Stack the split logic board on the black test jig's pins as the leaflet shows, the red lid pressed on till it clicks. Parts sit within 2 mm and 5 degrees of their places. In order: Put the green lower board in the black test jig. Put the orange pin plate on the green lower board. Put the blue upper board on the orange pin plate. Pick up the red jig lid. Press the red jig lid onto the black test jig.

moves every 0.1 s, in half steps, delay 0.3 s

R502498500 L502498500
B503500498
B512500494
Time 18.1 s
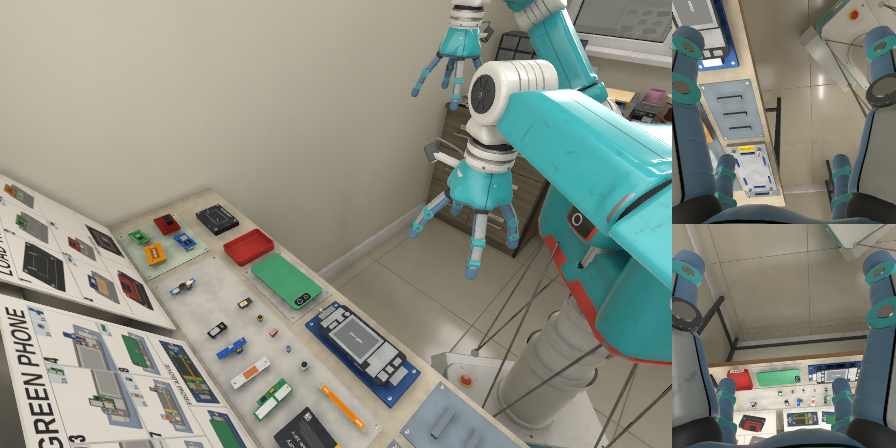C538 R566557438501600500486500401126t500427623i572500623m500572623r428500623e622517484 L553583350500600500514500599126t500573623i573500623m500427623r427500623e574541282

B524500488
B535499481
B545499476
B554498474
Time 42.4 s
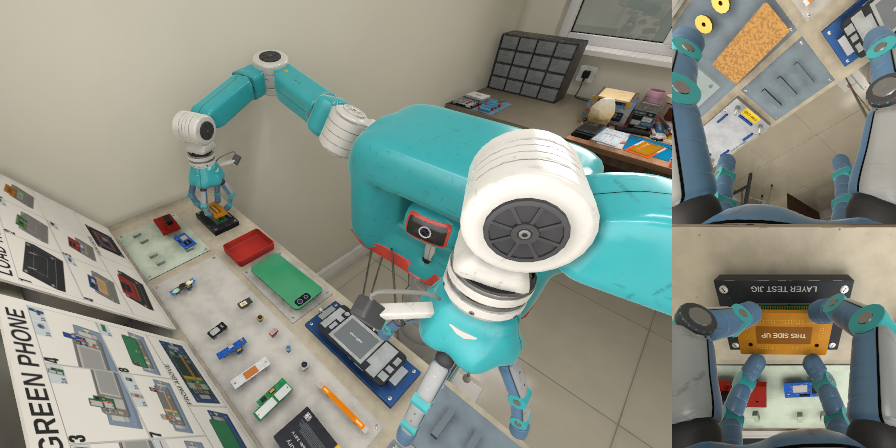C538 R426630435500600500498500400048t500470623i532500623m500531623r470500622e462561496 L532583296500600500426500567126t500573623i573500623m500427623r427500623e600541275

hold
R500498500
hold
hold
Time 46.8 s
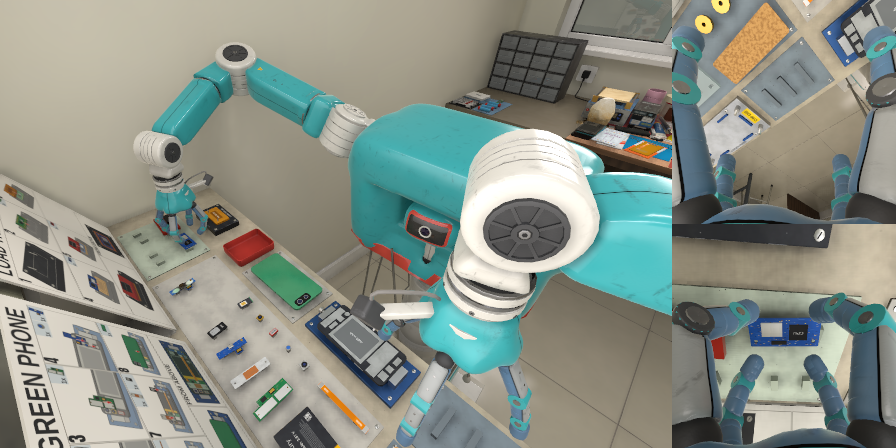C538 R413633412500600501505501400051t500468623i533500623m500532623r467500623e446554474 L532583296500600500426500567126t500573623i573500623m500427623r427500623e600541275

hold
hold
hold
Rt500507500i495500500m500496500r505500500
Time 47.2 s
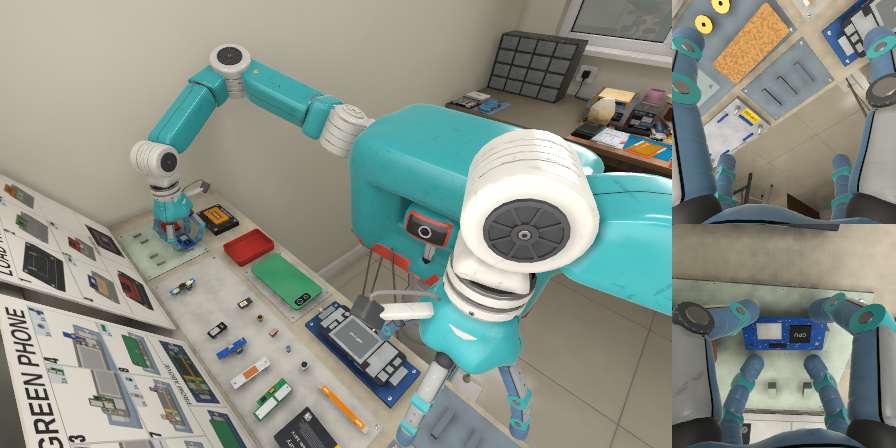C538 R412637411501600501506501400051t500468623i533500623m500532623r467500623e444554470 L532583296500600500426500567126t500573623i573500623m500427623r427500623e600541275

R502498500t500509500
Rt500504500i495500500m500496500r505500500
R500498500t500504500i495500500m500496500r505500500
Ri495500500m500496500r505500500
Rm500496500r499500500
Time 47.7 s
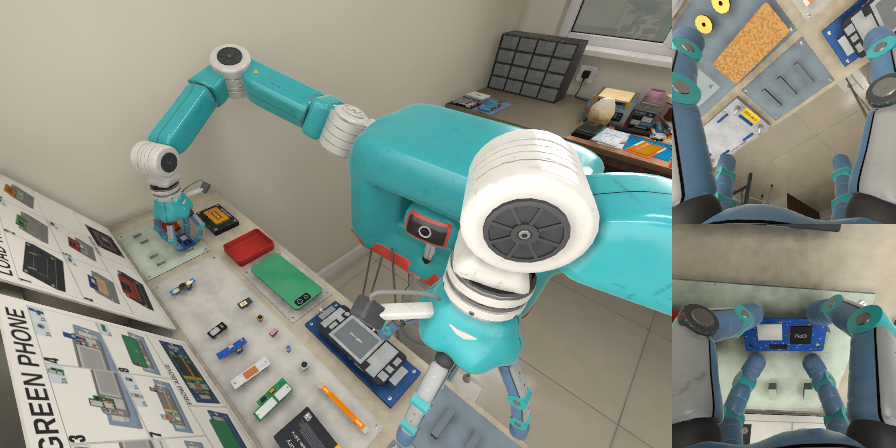C538 R412637411500600500505500400044t500473623i530500623m500530623r470500623e444554470 L532583296500600500426500567126t500573623i573500623m500427623r427500623e600541275

Rt500501500i498500499m500498500r503500499
Rt500505498i492500497m500493498r509500497
hold
Rt500504499
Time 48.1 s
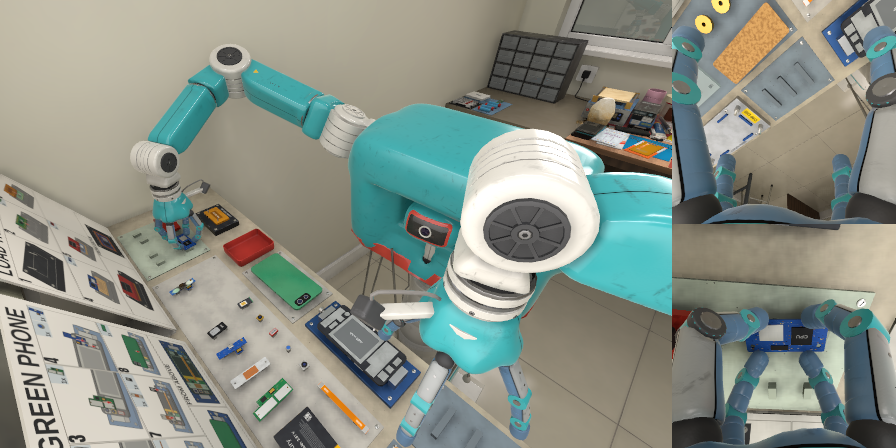C538 R412637410500600500506500400037t500476623i525500623m500526623r473500623e443554470 L532583296500600500426500567126t500573623i573500623m500427623r427500623e600541275

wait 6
R502494502
R502482502
R507464509
R517450526498502500500
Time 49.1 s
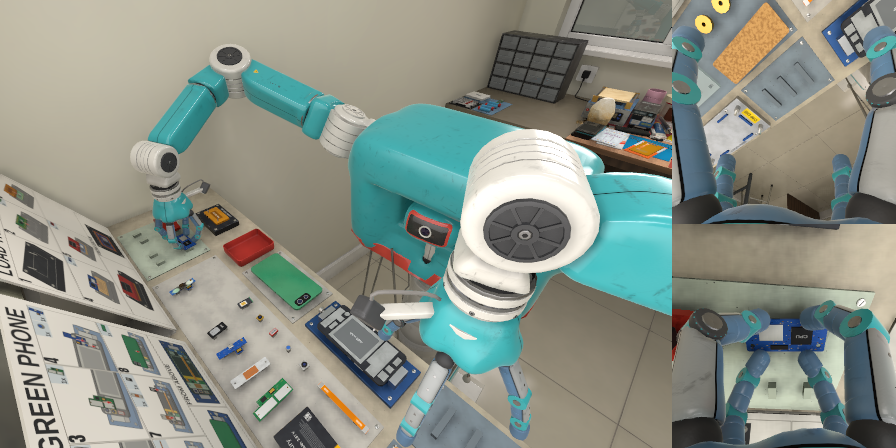C538 R412637410500600500506500400035t500477623i525500623m500525623r475500623e443554470 L532583296500600500426500567126t500573623i573500623m500427623r427500623e600541275

R529454551498506500500
R544474576500508500500
R551492583500508500500
R548502579500508500500e562536578
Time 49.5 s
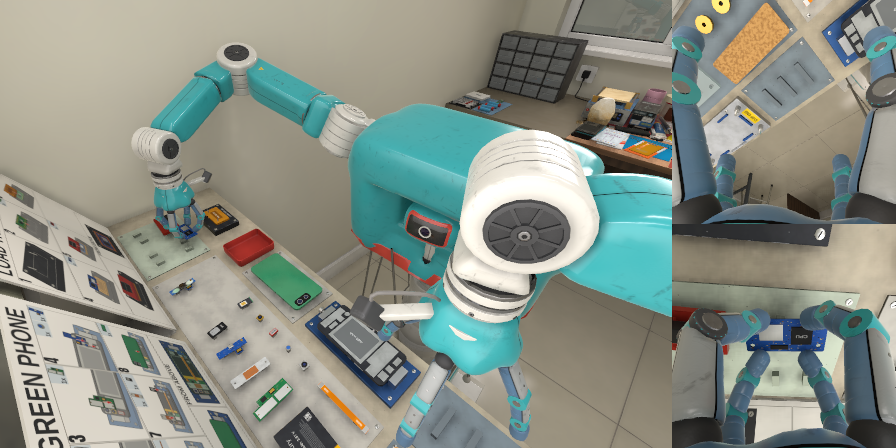C538 R414629414500600500504500400035t500477623i525500623m500525623r475500623e446554474 L532583296500600500426500567126t500573623i573500623m500427623r427500623e600541275

R538508560500506500500e550534557
R522514534
R510514515
hold
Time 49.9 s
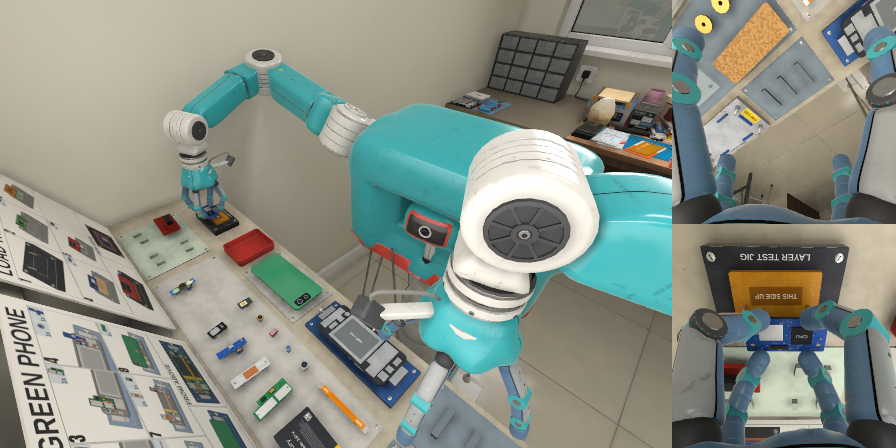C538 R424628431500600500498500400035t500477623i525500623m500525623r475500623e458560492 L532583296500600500426500567126t500573623i573500623m500427623r427500623e600541275

hold
hold
R498498502
R496500504502500498500
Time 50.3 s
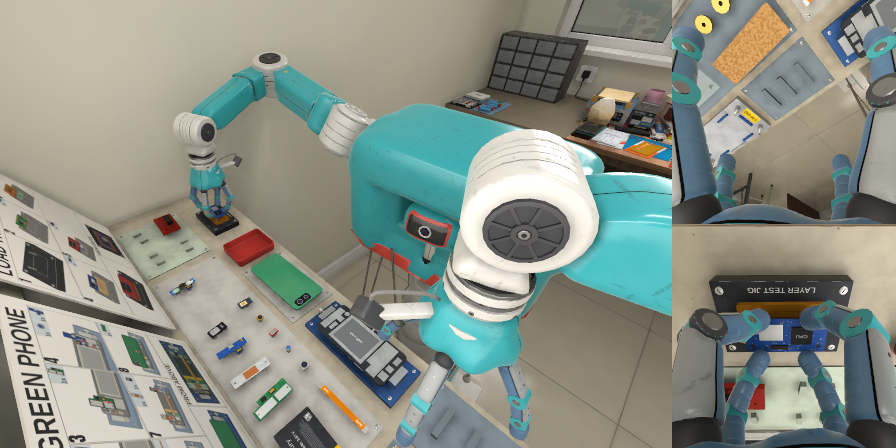C538 R426630434500600500498500400035t500477623i525500623m500525623r475500623e462562496 L532583296500600500426500567126t500573623i573500623m500427623r427500623e600541275

R496504504
R498508502
R500508500
R502508500
hold
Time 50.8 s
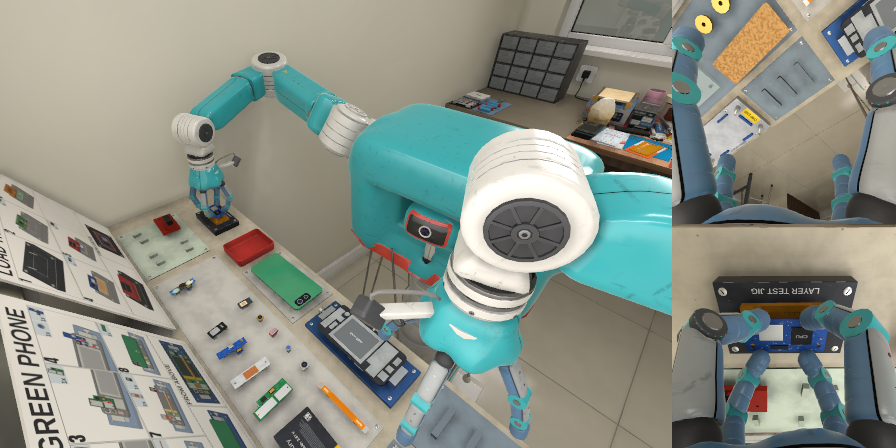C538 R425631435501600501498501400035t500477623i525500623m500525623r475500623e462562496 L532583296500600500426500567126t500573623i573500623m500427623r427500623e600541275

R500502500
hold
hold
hold
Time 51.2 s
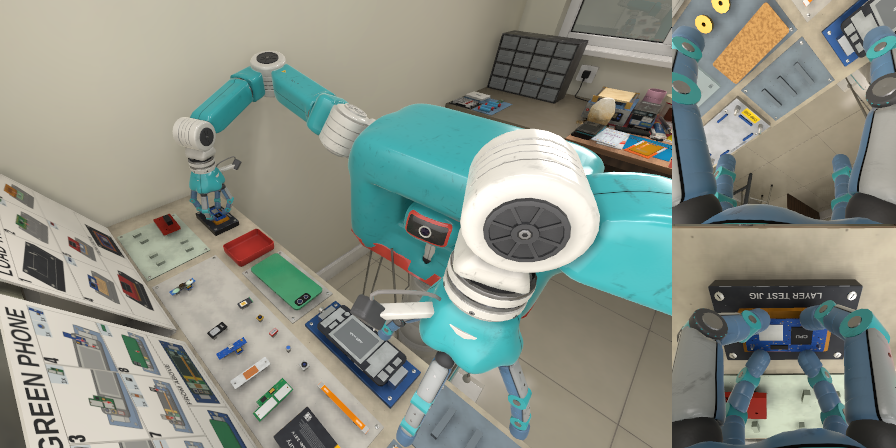C538 R425633435501600501498501400035t500477623i525500623m500525623r475500623e461562495 L532583296500600500426500567126t500573623i573500623m500427623r427500623e600541275

Rt500503498i494500498m500495498r506500498
Rt500499499i498500499m500498499r502500499
R500496502t500496500i502500500m500502500r498500500
Rt500495501i504500501m500503501r497500501
Rt500495501i504500501m500504501r496500501
hold
R502492500t500499500i501500500m500501500r499500500
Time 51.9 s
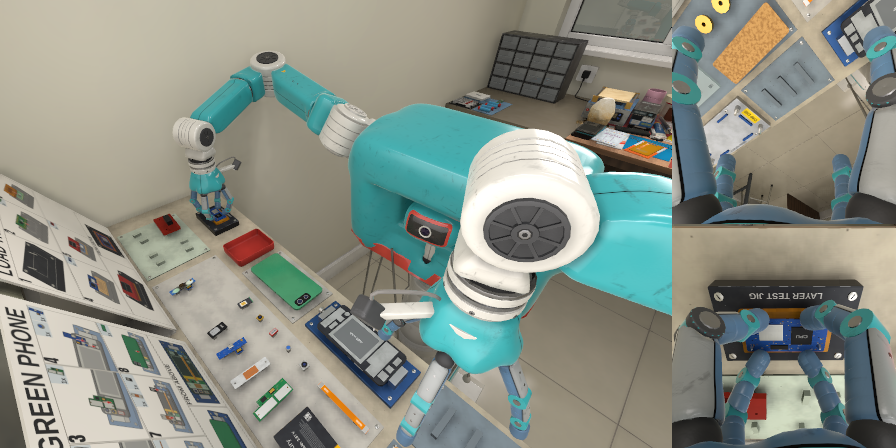C538 R425633435501600501498501400036t500476622i525500623m500525623r475500623e461562495 L532583296500600500426500567126t500573623i573500623m500427623r427500623e600541275

R502482500
R486472497
R459464492
R432470483500502500500
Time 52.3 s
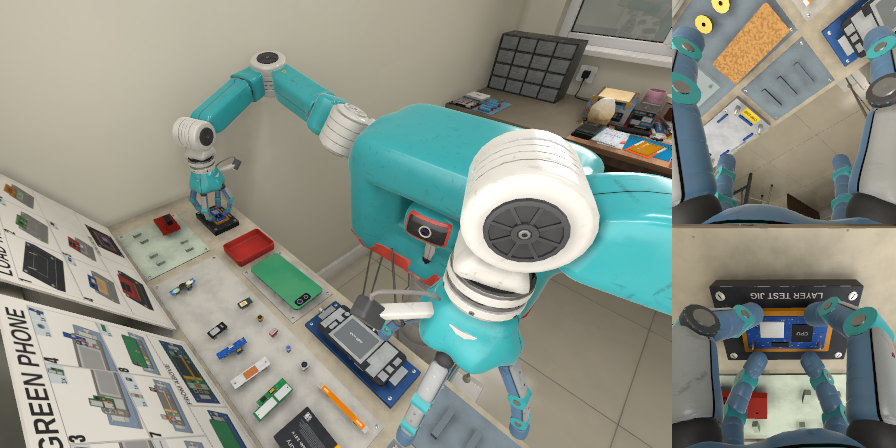C538 R425633435501600501498501400044t500471623i528500623m500529623r471500623e461562495 L532583296500600500426500567126t500573623i573500623m500427623r427500623e600541275

R411484477500506502500
R407496477500506502500
R413498479498504502500
R432500483498504502500
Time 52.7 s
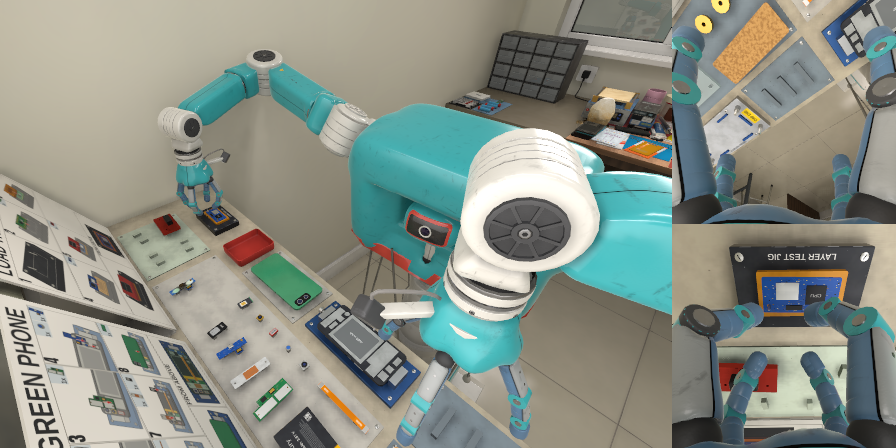C538 R417627433501600500497500400044t500471623i528500623m500529623r472500623e458560491 L532583296500600500426500567126t500573623i573500623m500427623r427500623e600541275

R457502490
R479504496
hold
hold
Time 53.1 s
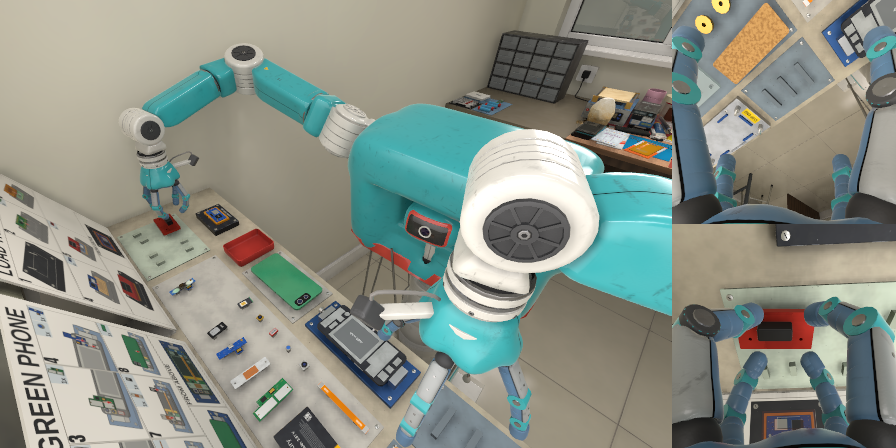C538 R400627428500600500494500400044t500471623i528500623m500529623r472500623e448555479 L532583296500600500426500567126t500573623i573500623m500427623r427500623e601541275

R500496502500500500500
hold
hold
R502504500
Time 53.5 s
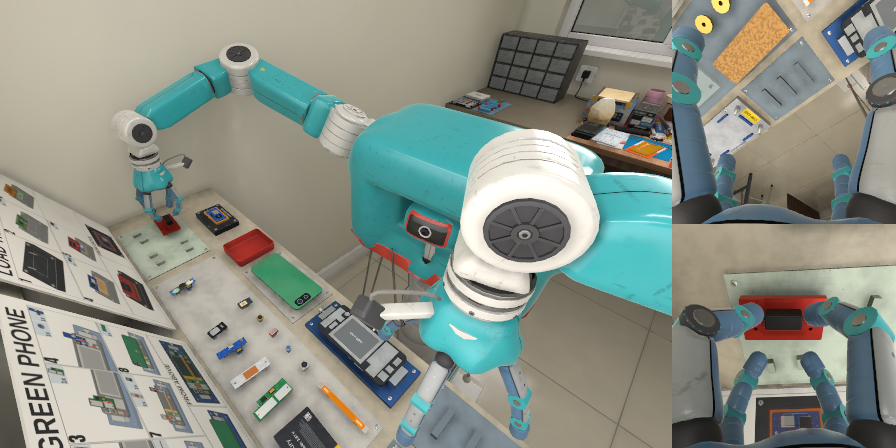C538 R396628427500600500493500400044t500471623i528500623m500529623r472500623e447555477 L532583296500600500426500567126t500573623i573500623m500427623r427500623e600541275

R502510500
R502520502
R500526502502500500500
R500524502
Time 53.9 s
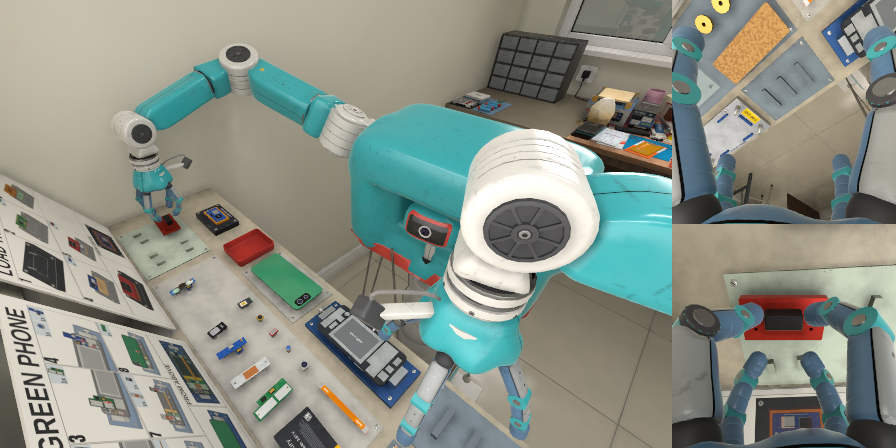C538 R396628427500600500493500400044t500471623i528500623m500529623r472500623e447555476 L532583296500600500426500567126t500573623i573500623m500427623r427500623e600541275

R500516500
hold
hold
hold
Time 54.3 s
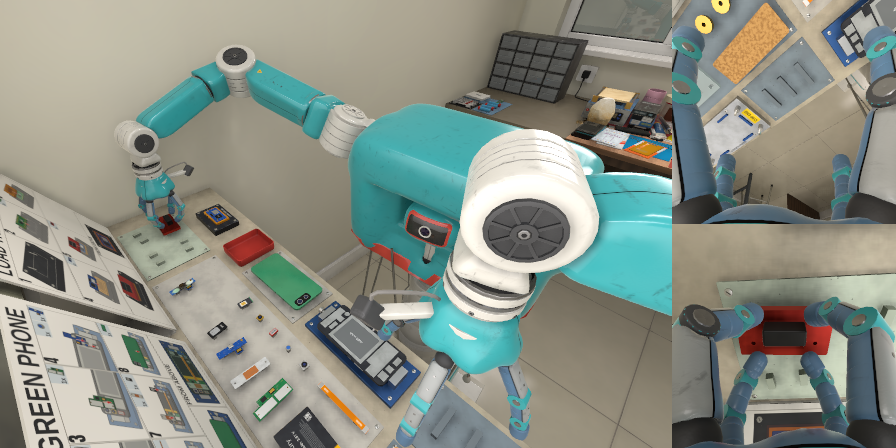C538 R396634427500600501493501400044t500471623i528500623m500529623r472500623e446556475 L532583296500600500426500567126t500573623i573500623m500427623r427500623e600541275

Rt500508500i491500500m500491500r509500500
Rt500512500i488500500m500488500r513500500
Rt500512500i487500500m500487500r513500500
Rt500502499i496500498m500496498r504500498
Rt500505498i491500496m500491496r509500496
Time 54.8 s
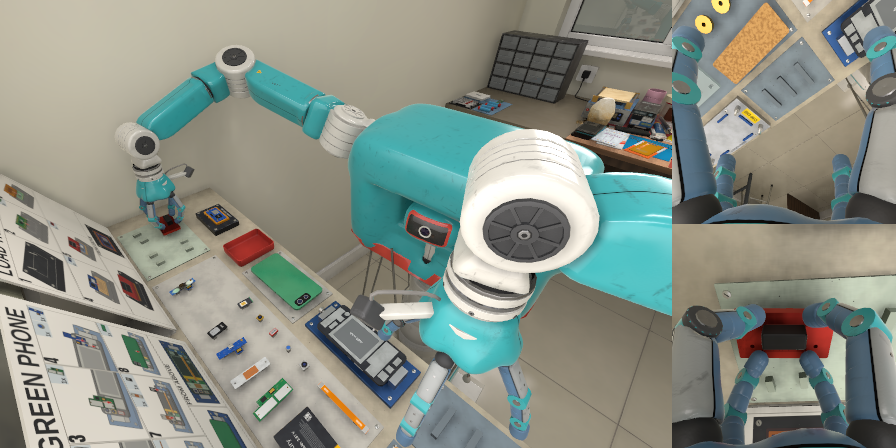C538 R396635427500600501493501400036t500475623i525500624m500525624r475500624e446556474 L532583296500600500426500567126t500573623i573500623m500427623r427500623e600541275

Rt500508496i488500494m500488494r512500494
hold
hold
R502492502i489500495
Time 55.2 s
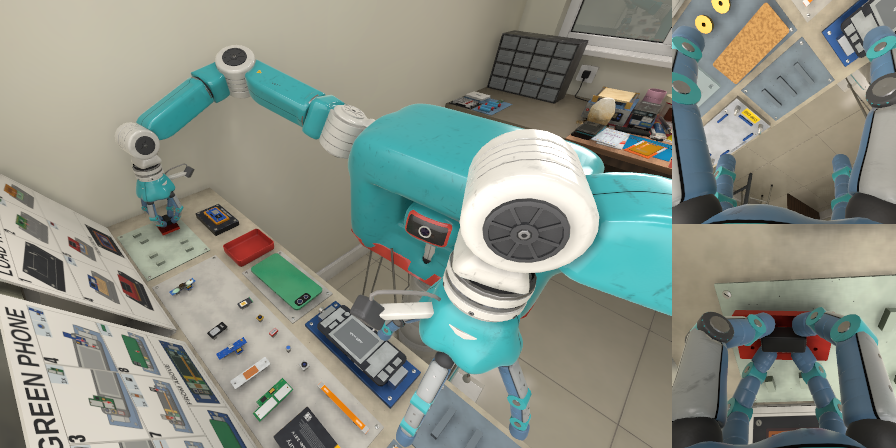C538 R396635427500600501493501400021t500482623i517500622m500517622r483500622e446556474 L532583296500600500426500567126t500573623i573500623m500427623r427500623e600541275

R502484502t500508496
R508470503i488500495m500489495r511500495
R519456506
R541456510t500508496i487500494m500488494r512500494
R568472517498498500500t500510495i486499492m500486493r514499493
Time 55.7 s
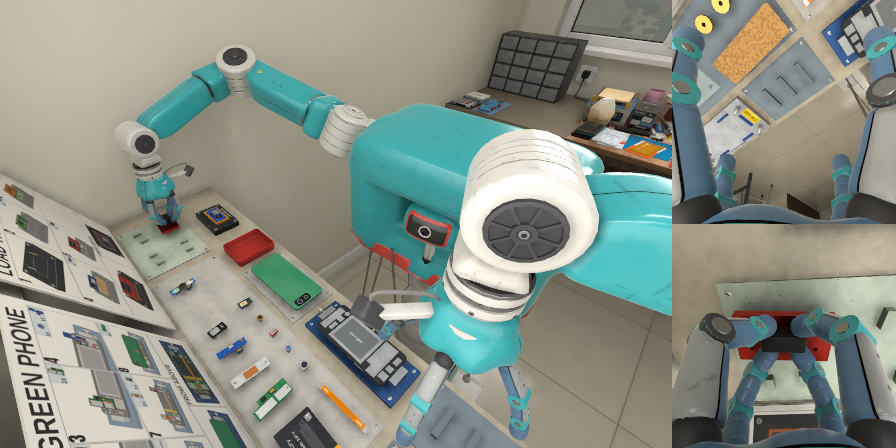C538 R396633427500600501493501400019t500483622i516500622m500516622r484500622e446556475 L532583296500600500426500567126t500573623i573500623m500427623r427500623e600541275

R587488523498496500500
R593496527498494500500i486499493
R587498523i486499493r513499493
R574502519500498498500
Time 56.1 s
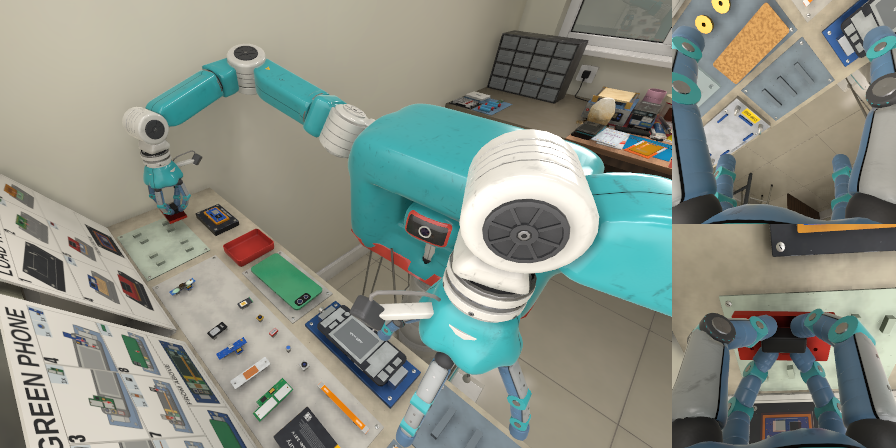C538 R405626429500600500494500400019t500484622i516500622m500516622r484500622e451556483 L532583296500600500426500567126t500573623i573500623m500427623r427500623e600541275

R554508513500498498500
R529512509e513514513
R513510505
hold
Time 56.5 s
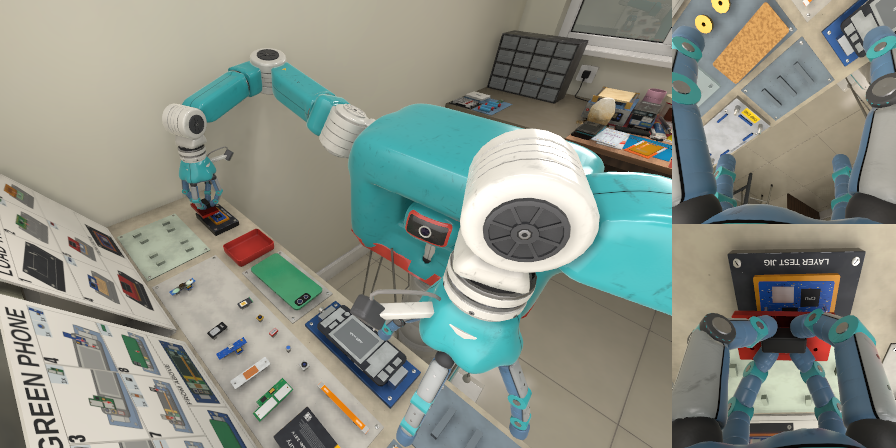C538 R423626434500600499496499400018t500484622i516500622m500516622r485500622e462560495 L532583296500600500426500567126t500573623i573500623m500427623r427500623e600541275

hold
hold
R500500500502498502500
R500502500502496502500
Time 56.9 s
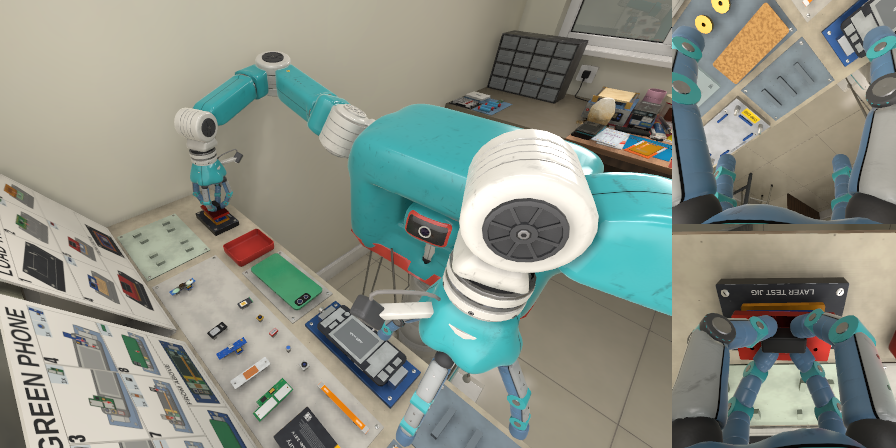C538 R427628435500600499497499400018t500484622i516500622m500516622r485500622e464562497 L532583296500600500426500567126t500573623i573500623m500427623r427500623e600541275

R500504500502496502500i486499493r513499494
R500506502
R502506502
R502506500i486499493r513499493
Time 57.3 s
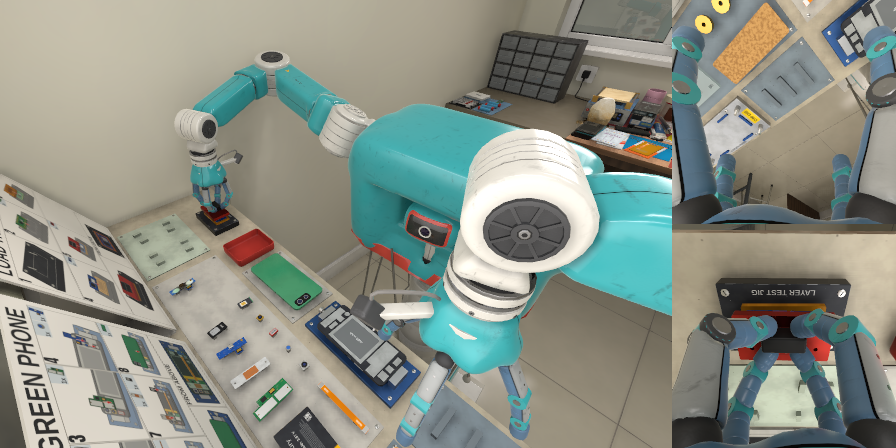C538 R426629435499600500499500400018t500484622i516500622m500516622r485500622e463562497 L532583296500600500426500567126t500573623i573500623m500427623r427500623e600541275

R500504500i486499493r513499493
Ri486499493r513499493
Ri486499493r513499494
Ri486499493r512499494
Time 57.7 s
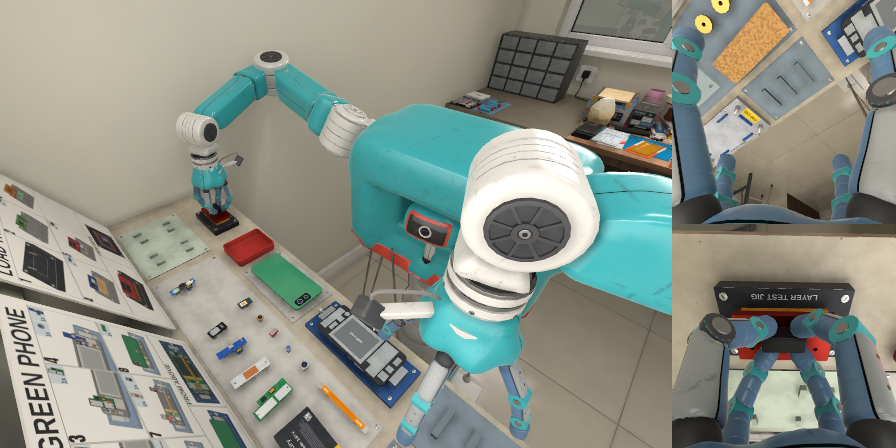C538 R427631435499600501499501400018t500484622i516500622m500516622r485500622e463561497 L532583296500600500426500567126t500573623i573500623m500427623r427500623e600541275

Ri486498493r512498494
R500500500i486498493r513498494
R500504500i486498493r513498494
R500510500i486498493r512498494
R500514500i486498493r512498494
R500518500i486498493r512498494
R498520500t500509496m500486493r514500493
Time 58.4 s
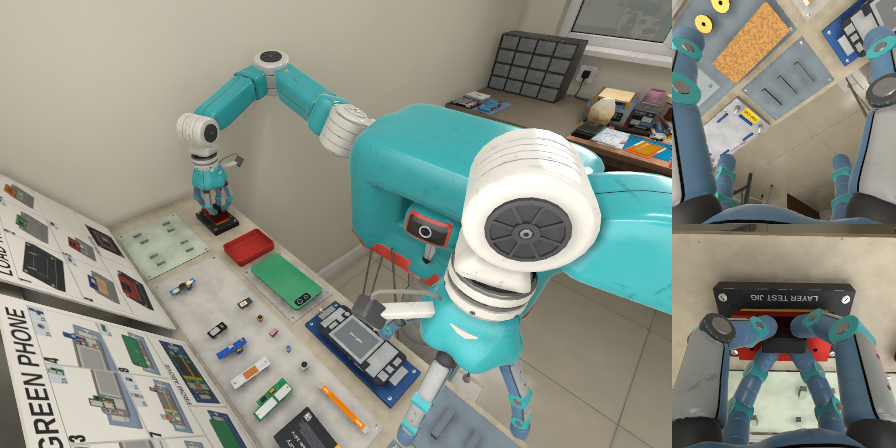C538 R427631435499600501499501400018t500484622i516500622m500516622r485500622e463561497 L532583296500600500426500567126t500573623i573500623m500427623r427500623e600541275

R498500500
hold
hold
R500500500
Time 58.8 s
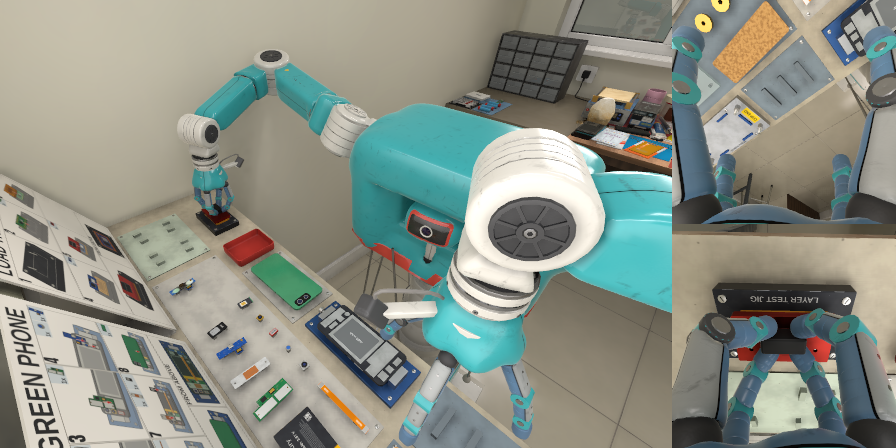C538 R427631436499600501499501400018t500484622i516500622m500515622r485500622e463561496 L533583296500600500426500567126t500573623i573500623m500427623r427500623e600541275

hold
hold
R500498500
R500496500
hold
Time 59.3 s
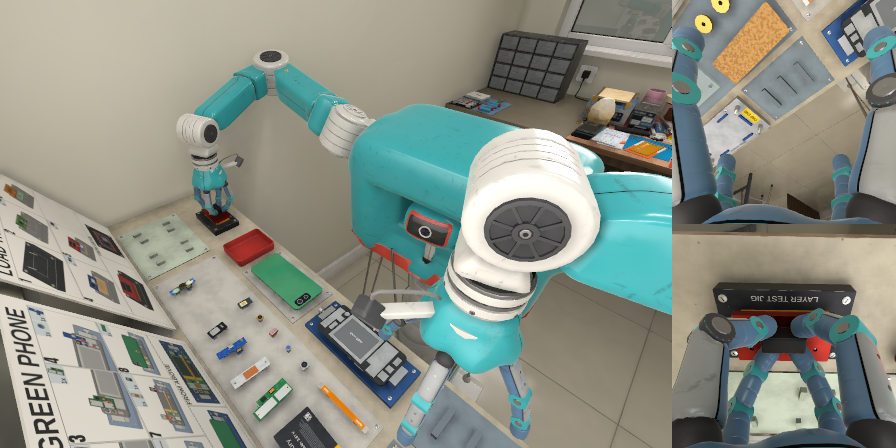C538 R427631435499600501499501400018t500484622i516500622m500515622r485500622e463561496 L532583296500600500426500567126t500573623i573500623m500427623r427500623e600541275

R500494500
hold
R500494500
hold
hold
R502496500
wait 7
Rt500507497i489500495m500490496r510500496
R500496500t500502499i497500499m500497499r503500499
R500494500t500499500i501500500m500501500r499500500
Rt500498500i502500500m500502500r498500500
Rt500497500i503500500m500503500r497500500
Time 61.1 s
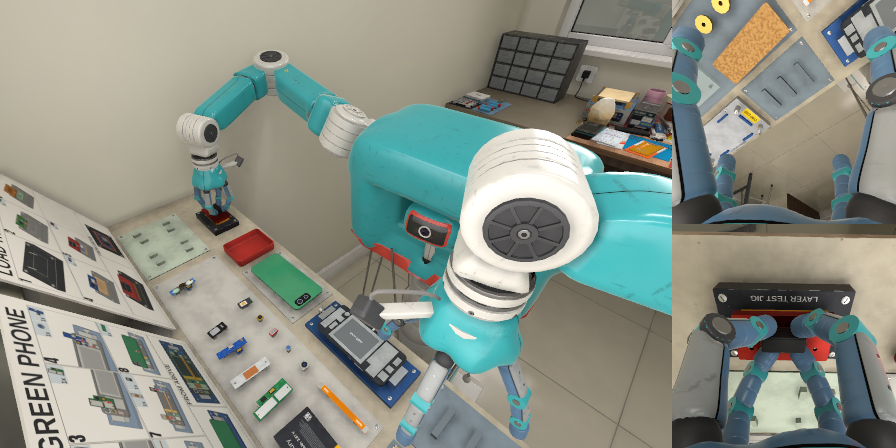C538 R427631435499600501499501400019t500483622i516500622m500516622r485500622e463561497 L532583296500600500426500567126t500573623i573500623m500427623r427500623e600541275

Rt500496500i504500500m500505500r495500500
Rt500492500i508500500m500509500r491500500
Rt500493500i508500500
Rt500496500i505500500
